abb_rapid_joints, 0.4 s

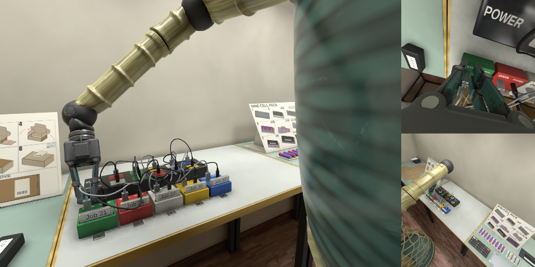R joints 99 13 44 86 -39 -57 -119, 674 34 845, -45 18 -87, -35 -94 -1, 15. Torso joints 754. Base. Camera 153 178 1096, 65 -74 -20, -75 -66 -2
MoveAbsJ [99.4,13.0,44.3,85.7,-38.5,-57.2,-118.8], vmax, fine, tool0;
g_MoveTo 14.8;
Set_torso [753.9];
Set_base [0.0,0.0,0.0];

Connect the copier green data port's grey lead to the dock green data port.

MoveAbsJ [98.6,12.7,44.0,85.2,-38.9,-56.5,-118.9], vmax, fine, tool0;
g_MoveTo 0.0;
